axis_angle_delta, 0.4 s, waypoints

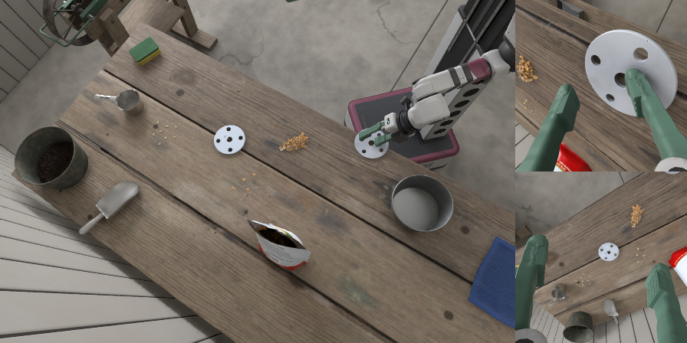R 525 40 1297, 0 0 -100, 0 100 0, 100. L 331 258 837, 56 -15 -82, -79 22 -58, 49. Camera 649 673 1907, 3 -34 -94, -97 20 -11

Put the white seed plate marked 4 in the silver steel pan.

right position: 0.1 0.0 0.0
left position: -0.5 0.0 0.5; rotation: -0.84 0.54 0.09 0.2; gripper: 5.0
